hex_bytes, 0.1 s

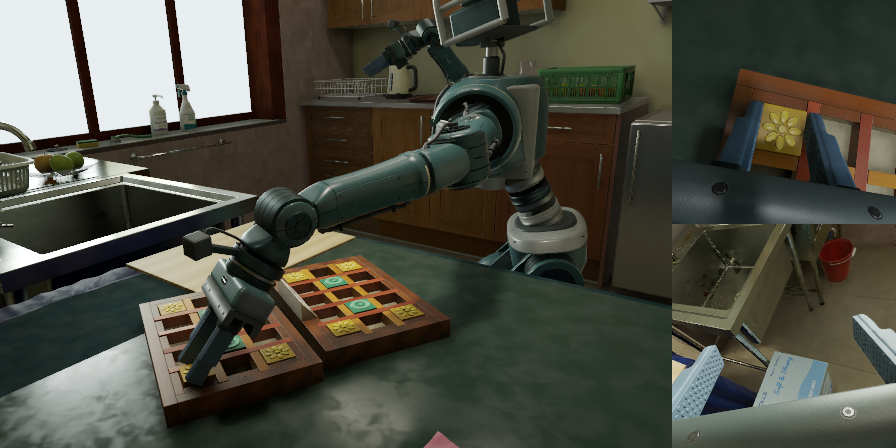R 102 40 1704, -85 51 10, 18 11 98, 110. L -185 342 556, -56 79 -26, -42 0 91, 36. Base. Camera 391, -1 30 95, 100 4 0

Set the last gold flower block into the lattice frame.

800800800800800800000800800800800800800FF0800800800
